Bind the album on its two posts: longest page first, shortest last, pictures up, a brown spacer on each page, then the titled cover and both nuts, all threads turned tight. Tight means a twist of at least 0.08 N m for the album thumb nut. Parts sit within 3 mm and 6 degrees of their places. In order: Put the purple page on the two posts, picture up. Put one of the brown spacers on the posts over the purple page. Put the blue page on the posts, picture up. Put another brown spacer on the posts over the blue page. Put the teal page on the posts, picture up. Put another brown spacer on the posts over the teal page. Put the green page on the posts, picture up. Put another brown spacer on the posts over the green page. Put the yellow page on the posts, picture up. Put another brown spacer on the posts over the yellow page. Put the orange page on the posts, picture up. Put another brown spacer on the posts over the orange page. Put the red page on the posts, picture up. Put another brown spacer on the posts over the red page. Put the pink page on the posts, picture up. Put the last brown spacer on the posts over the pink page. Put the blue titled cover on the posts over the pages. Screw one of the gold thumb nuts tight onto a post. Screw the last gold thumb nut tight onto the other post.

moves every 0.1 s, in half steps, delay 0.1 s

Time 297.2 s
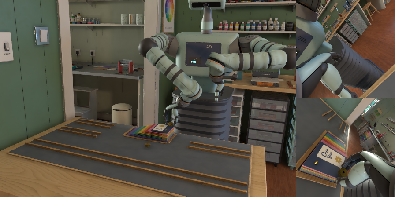C514 R527602545500600500415500553029t513519605i520560605m505560605e500513563 L578570538497600504462502408081t513525594i518396595m503396596e639520516

R500498503500402500500
R500496503500402500500
R500496503500402500500
R500498503500410500500
R501498504500444500500
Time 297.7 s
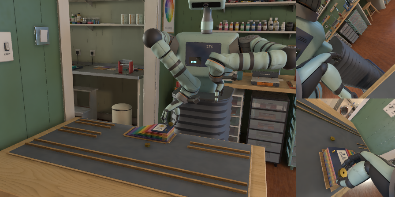C514 R527602545500600500404500471029t513519605i520560605m506560605e503504563 L578570538497600504462502408081t513525594i518396595m503396596e639520516

hold
R500496500499498498500
R500496500
hold
R500498503
hold
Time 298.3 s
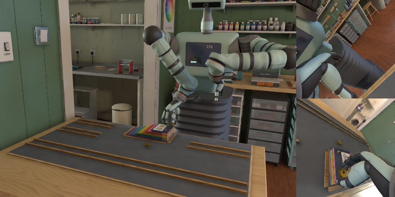C514 R527602545500600500410500456029t513519605i520560605m506560605e503502563 L578570538497600504462502408081t513525594i518396595m503396596e639520516

R497498502
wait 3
Rt500506500i500496500m500495500
R500498503500504500500
R500498503500508500500i500496500m500495500
R498496501500518500500t500499500i500496500m500495500
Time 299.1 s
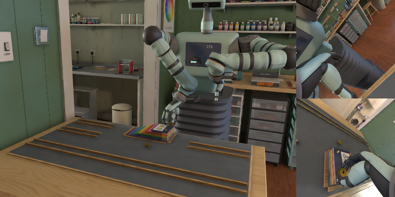C514 R527603546500600500410500457023t513522605i520557605m506556605e503502563 L578570538497600504462502408081t513525594i518396595m503396596e639520516

R498496501500550500500t500499500i500496500m499500500
R498498501500582500500t501503499i500501500m500499499
R501498502500596500500t501509498i500500499m500498499
R500498503500598500500t502513497i500498499m500495498e486546501
R500498503500598500500i499496499m499494498
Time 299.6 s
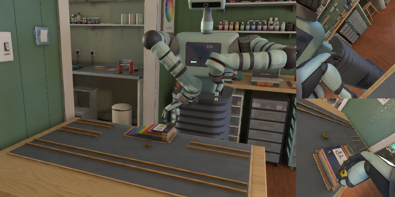C514 R527602545500600500402500520020t512523604i520555605m506556606e501510563 L578570538497600504462502408081t513525594i518396595m503396596e639521516

R500498503500598500500m499493497
R498498504499598498500
R498498504499598498500
R500498503500598500500t500510497
R500498503500596500500
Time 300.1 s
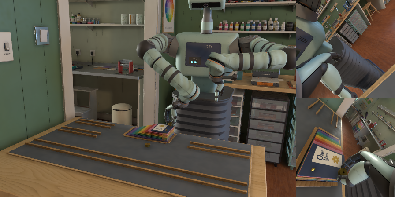C514 R527602545500600500459500591018t513524604i519555605m505555605e492521566 L578570538497600504462502408081t513525594i518396595m503396596e639521516

R500498503499596498500t500508498i500497499m500495498e442550537
R500498503499598498500t500506499m500495499
R500498503500598500500
R500498503500598500500
R500498503500598500500t500508498
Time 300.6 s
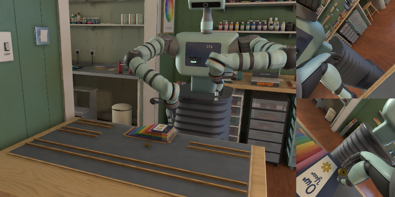C514 R526602545500600500549500587019t513523605i520555605m505555605e475534579 L578570538497600504462502408081t513525594i518396595m503396596e639520516

R500498503500592500500t500509498m500495498
R500498503500558500500t501510497i499497499
R501498502i499496499m500494497
hold
hold
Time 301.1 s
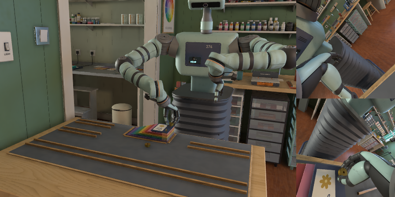C514 R526602545500600500587500550018t512524604i520555605m505555605e468539588 L578570538497600504462502408081t513525594i518396595m503396596e639520516

Rt501506499i500498500m500495499
Rt500506499
R501498502500498500500t500503499i500499499m500498499
R501498502500494500500t500501500i500500499m500500499
R500498503500472500500t500499500i500501500m500501500
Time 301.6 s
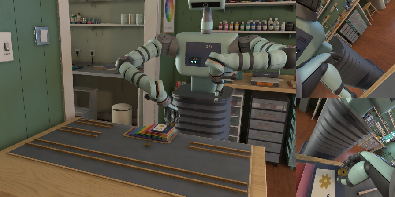C514 R526602545500600500585500552020t513523604i520555604m505555605e468539588 L578570538497600504462502408081t513525594i518396595m503396596e639520516

R500498503498434501500t500499500i500502500m500501500
R501498502498408501500t500498500i500502501m500502500
R503496500500400500500t500498500i500503500m500503500
R501494502501400502500t500498500i500501500m500502500
R500494503500400503500t500498500i500501500m500502500
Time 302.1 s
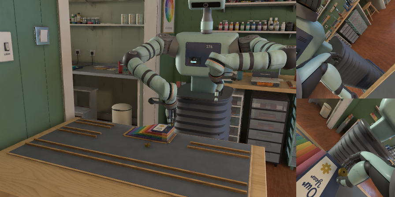C514 R526603545501600500522500598025t513520605i520558605m505559605e482529573 L578570538497600504462502408081t513525594i518396595m503396596e639520516

R500496503500400503500i500501500
R500496503501400502500
R501496502500400500500t500499500i500501500
R501496502500400500500
R500496503500402500500e535464486
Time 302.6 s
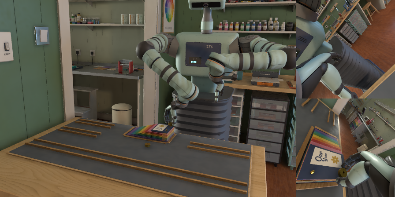C514 R527602545500600500433500575028t512519605i520559605m505560605e497516564 L578570538497600504462502408081t513525594i518396595m503396596e639520516

R500498503498402501500
R500498503498400501500
R500496503501402502500
R500496503501402502500
R498498501500402500500e500466503
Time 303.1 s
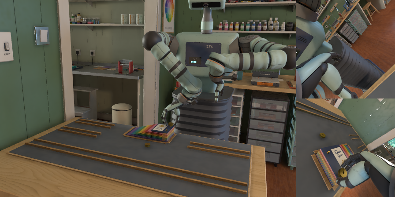C514 R527603545500600500400500499028t512519605i520559605m505560605e503508563 L578570538497600504462502408081t513525594i518396595m503396596e639520516

R500498503500424500500
R501496504500464500500
hold
hold
hold
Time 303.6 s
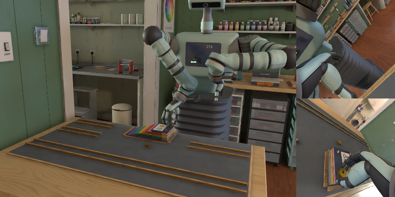C514 R527602546499600500410500455028t512519605i520559605m505560605e503502563 L578570538497600504462502408081t513525594i518396595m503396596e639520516

hold
R498498501499502498500t500503500i500499500m500497500
R498498501499504498500t500505500i500497500m500495500
R500498503500508500500t500505500
R500498503500518500500t500505500i500496500m500495500
R498498501500550500500t500499500
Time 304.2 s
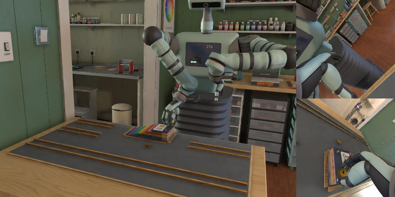C514 R527603545500600500408500460021t512522605i520557605m505556605e503503563 L578570538497600504462502408081t513525594i518396595m503396596e639520516

R498498501500582500500i500496501m501500500
R498498501500596500500t501503499i500500501m500499499
R500498503500598500500t502508499i499500500m500497499
R501498504500598500500t502512497i499498498m500494498
R500498503499598498500t502513497i499496498m500493498e472548509
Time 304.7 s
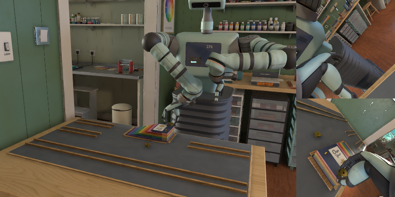C514 R527603545500600500408500538020t512523605i520555606m505555605e501512563 L578570538497600504462502408081t513525594i518396595m503396596e639520516

R500498503499598498500t501511497
R498496504500598500500
R498496504500598500500m499493497
R500498503499596498500
R500498503499596498500
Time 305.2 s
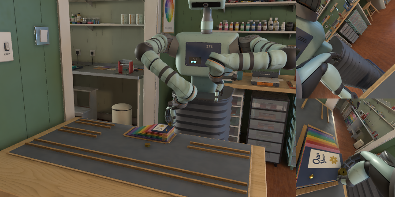C514 R527603545500600500477500597018t513524604i520555605m505554605e489524568 L578570538497600504462502408081t513525594i518396595m503396596e639520516

R500496503500598500500t500507498i500498499m500495498
R500498503500598500500
R500498503500598500500e435552560
R500496503500598500500t500508498
R500498503500592500500t500509498i499497500m500494498
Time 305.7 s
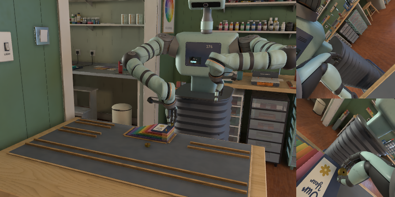C514 R527603545500600500557500582019t513523604i520555604m505554605e475534579 L578570538497600504462502408081t513525594i518396595m503396596e639520516

R500496503499558498500t500511498
Ri499496499
R501498502m500492497
hold
Rt501509497i500497499m499493497
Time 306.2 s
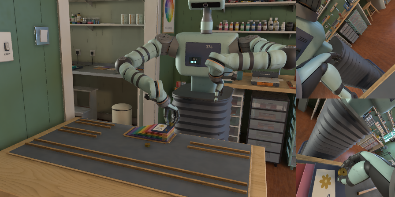C514 R526602546500600500587500550018t511524605i520555605m506555605e468540589 L578570538497600504462502408081t513525594i518396595m503396596e639520516

Rt501507498i500498500m499494498
R501498502500498500500t500504499i500499500m500497499
R501496502500494500500t500500501i499500500m501500500
R501496502498472501500t500499500i500501500m501501500
R501498502498434501500t500499500i500502500m500502500
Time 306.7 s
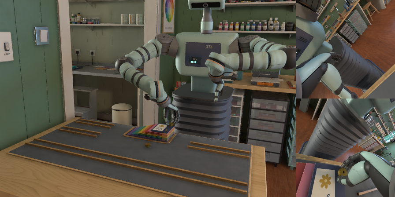C514 R526602546500600500584500554020t512523605i520555605m506556606e469539586 L578570538497600504462502408081t513525594i518396595m503396596e639521516

R501498502501408502500t500498500i500502500m500502500
R501496502501402502500t500497500i500503500m500503500
R501496502501400502500t500496500m500503500
R500496503500400503500
R500496503498400501500
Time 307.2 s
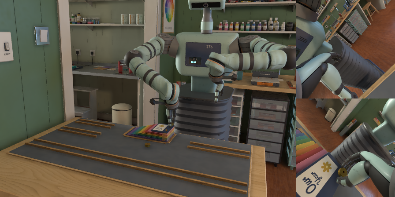C514 R527603545500600500513500599028t512519605i520559605m506559606e486527570 L578570538497600504462502408081t513525594i518396595m503396596e639520516

R500496503500400500500t501500499i500501500
R500496503501400502500
R501496502500400500500
R501496502500400500500
R500496503498400501500
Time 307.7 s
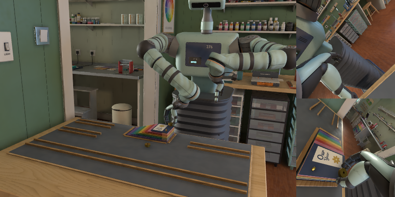C514 R527603545500600500427501568029t513518604i520560605m506560606e499514564 L578570538497600504462502408081t513525594i518396595m503396596e639520516

R500498503498402501500e519466495
R500498503500402500500
R500496503500402500500
R500496503500402500500
R500496503500424500500
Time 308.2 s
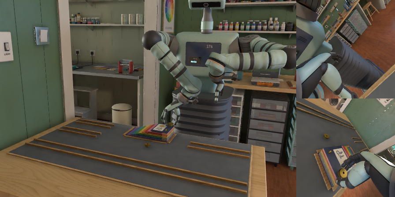C514 R526602545500600500402500480029t513518604i520560605m506560606e503503563 L578570538497600504462502408081t513525594i518396595m503396596e639520516

R500498503500464500500
hold
hold
hold
Rt500504500i500496500m500494499
R500496503500504500500
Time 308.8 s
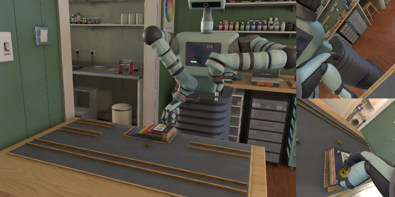C514 R526603545500600500410500456029t513518604i520560605m506560606e503502563 L578570538497600504462502408081t513525594i518396595m503396596e639520516

R500496503500510500500i500496500m500494499
R500498503500520500500t500499500i500495500m500496500
R498498501500550500500i500498500m499500500
R498498501498582501500t501504499m499499499
R501498502500596500500t501509498i499499499m499497498e487546500
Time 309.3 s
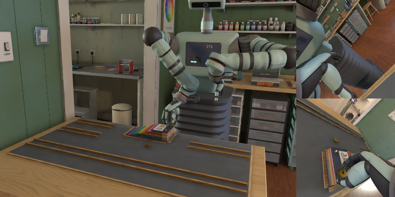C514 R526602545500600500401500483022t512520604i520554605m505555605e503506563 L578570538497600504462502408081t513525594i518396595m503396596e639520516

R501498502500598500500t501511498i499497499m500495498
R500498503500598500500
R500498503499598498500i500496499
R500498503499598498500m500494498
R498498504500596500500i499495498
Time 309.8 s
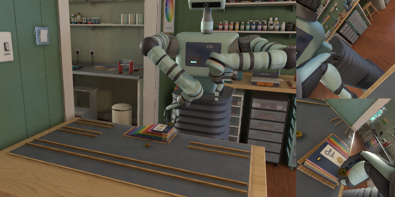C514 R527603545500600500429500570019t513524604i520555605m505555605e497517564 L578570538497600504462502408081t513525594i518396595m503396596e639520516

R500498503500596500500
R500498503499598498500
R500498503497598500500
R500498503500598500500
R500498503500598500500e439552552
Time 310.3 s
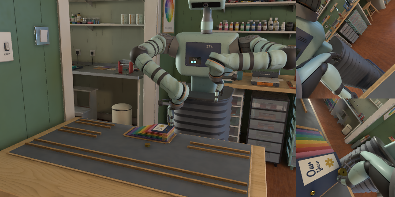C514 R527603545500600499504501600018t513523604i520554604m505554605e486526570 L578570538497600504462502408081t513525594i518396595m503396596e639520516

R500498503500598500500
R500498503499598498500
R501498502499590498500
R500498500500556500500
R501498502500520500500
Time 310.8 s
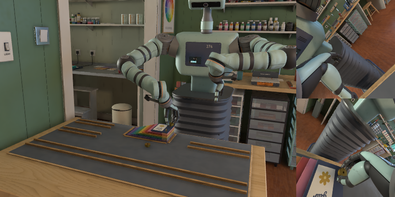C514 R526602546500600500585500553019t513523604i520554604m505554605e468540588 L578570538497600504462502408081t513525594i518396595m503396596e639520516

R501498502
hold
hold
hold
R501496502500496500500t500504499i500498500m500497499
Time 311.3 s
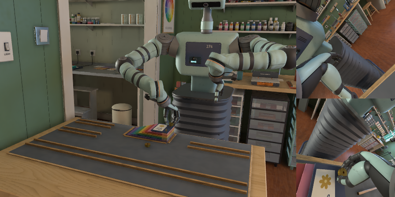C514 R526603546500600500587500550018t513523604i520554604m505554605e468540589 L578570538497600504462502408081t513525594i518396595m503396596e639520516

R501498502500486500500t501500500i500501500m500499500
R500498503500452500500t500499500m500501500
R500498503500418500500t500499500i500502500m500502500
R501498502501404502500t499498500i500502500m500503500
R501496502500400503500
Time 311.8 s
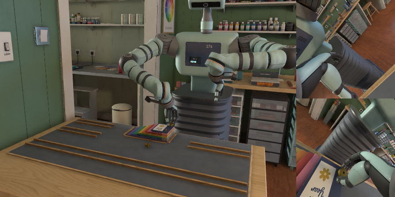C514 R526603546500600500557500582022t513521604i520556605m505556605e474536581 L578570538497600504462502408081t513525594i518396595m503396596e639520516

R501494502498400501500t499498500
R501496502500400500500i500501500m500502500
R500496503500400500500i500502500m500502500
R500496503498400501500
R500496503500400503500t500499500i500502500
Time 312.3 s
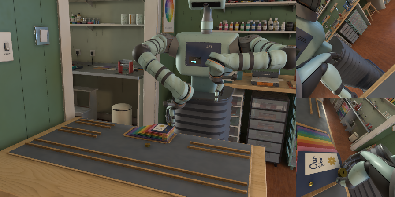C514 R526603545500600499457501590027t513519604i520558605m505559605e493520566 L578570538497600504462502408081t513525594i518396595m503396596e639520516

R500496503501400502500
R500496503500402500500e529464488
R501498502500402500500
R498498501500402500500
R500496503500402500500
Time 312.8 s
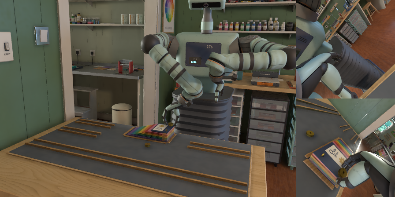C514 R526603545500600500402500518028t513519604i520560605m505560605e502509563 L578570538497600504462502408081t513525594i518396595m503396596e639520516

R501496504500402500500
R500498503500408500500e502468503
R500498503500444500500
R500496503500482500500
hold
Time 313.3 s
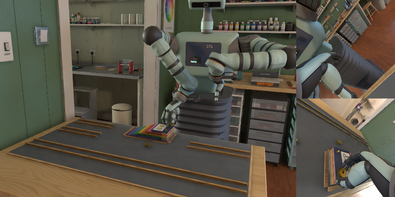C514 R527602546500600500410500455028t513519604i520560605m505560605e503502563 L578570538497600504462502408081t513525594i518396595m503396596e639520516

hold
hold
R500498503
Rt500504500i500497500m500496500
hold
R500498503500506500500t500504500m500496500
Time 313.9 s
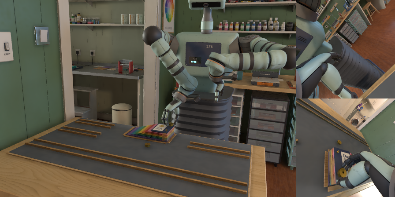C514 R527602546500600500410500456024t513521604i520558605m505557605e503502563 L578570538497600504462502408081t513525594i518396595m503396596e639520516

R500498503500512500500t500501500i500497500m500495500
R498498501498534501500t500498500
R498498501497568500500i500497501m500501500
R501498502499590498500i500497501
R500496503500598500500t500501500i500501500m500499499e486544501
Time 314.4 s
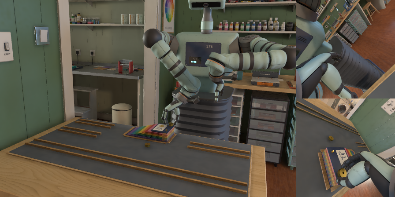C514 R526603545500600499400500502023t512520604i520554606m505556605e503507563 L578570538497600504462502408081t513525594i518396595m503396596e639520516

R500496503500598500500t501505499i500500499m500496499
R500498503500598500500t501509498i499498498m500493498
R500498503499598498500t501511498i499496499m500493498
R500498503499596498500t501509498
R500498503499596498500
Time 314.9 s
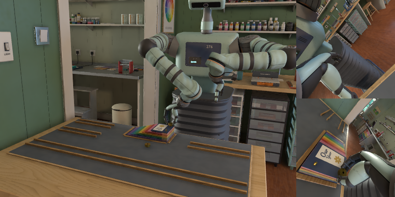C514 R527602545500600500443500582019t513523604i520555605m506554605e496518565 L578570538497600504462502408081t513525594i518396595m503396596e639520516

R500498503500598500500t500508498
R500498503500598500500
R500498503499596498500
R500498503499596498500e436552549
R500498503500598500500
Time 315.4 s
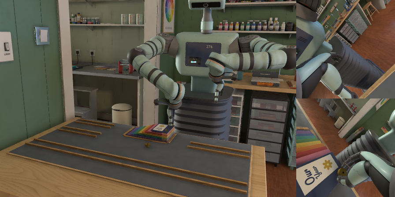C514 R527602545500600500531500595019t513523604i520554605m506554605e481530574 L578570538497600504462502408081t513525594i518396595m503396596e639520516

R500498503500598500500
R500500503499598498500
R500498503499576498500
R500498503500536500500
R501498502500510500500
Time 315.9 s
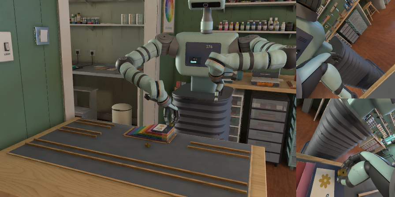C514 R526602546500600500586500550019t512523604i520554605m506554605e468540589 L578570538497600504462502408081t513525594i518396595m503396596e639520516

hold
R501498502
hold
Rt500506498i500498499m500495498
R501498502500494500500t500502500i500499500m500498500
R501498502500486500500t500499500i500501500m500501500
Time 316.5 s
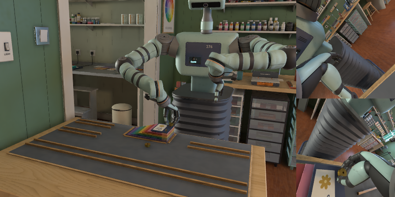C514 R526602546500600500586500551019t513522604i520554605m506554605e468540588 L578570538497600504462502408081t513525594i518396595m503396596e639520516

R500498503498452501500t500499500i500502500m500502500
R500498503498418501500t500498500i500502500m500502500
R501498502501404502500t500498500i500503500m500502500
R502496499501400502500t500498500m500502500
R501494502501400502500i500502500m500504500
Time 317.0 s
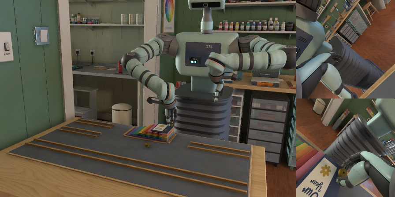C514 R526603545500600500531500595025t513520604i520558605m506557606e481531574 L578570538497600504462502408081t513525594i518396595m503396596e639520516

R500496503498400501500i500502500
R500496503498400501500
R500496503500400503500
R501496502501400502500
R501496502500402500500
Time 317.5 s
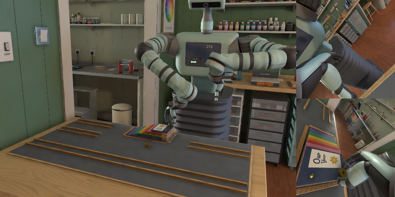C514 R526603545500600500441500581028t513519604i520559605m506560606e496518565 L578570538497600504462502408081t513525594i518396595m503396596e639520516

R500496503500402500500e527466489
R500498503500400500500
R500498503500400500500
R500496503500402500500
R500496503500402500500
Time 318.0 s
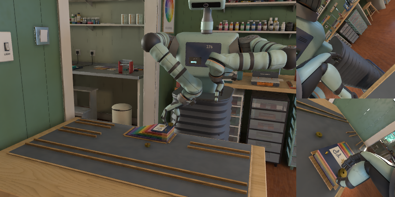C514 R526603545500600500400500498028t513519604i520560605m506560606e502507563 L578570538497600504462502408081t513525594i518396595m503396596e639520516

R500498503498410501500
R501498504500444500500
hold
R498496501500498500500
hold
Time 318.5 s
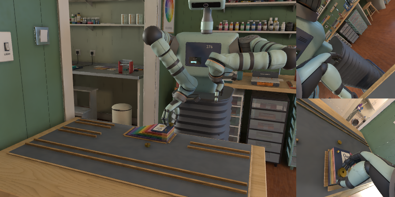C514 R526602546500600500410500455028t513519604i520560605m506560606e503502563 L578570538497600504462502408081t513525594i518396595m503396596e639521516

Rt500502500i500498500m500496499
Rt500504500i500496500m500494499
R500498503500504500500m500495500
R500498503500510500500t500504500i500496500m500496500
R501498502499520498500t500498500i500496500m500496500
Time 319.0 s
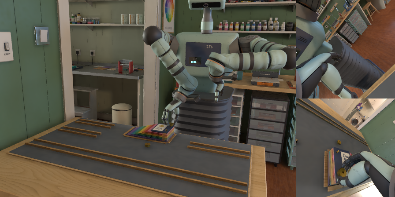C514 R526602546500600500409500458022t513522604i520556605m506556605e503502563 L578570538497600504462502408081t513525594i518396595m503396596e639520516

R498498501499550498500t500499500i500500501m500499500
R498498501500582500500t501504499i500499500m499498499
R500498503500596500500t501509498i500498499m499496498e492546499
R501498502500598500500t501511498i499496498m500495498
R500498503500598500500m500495498
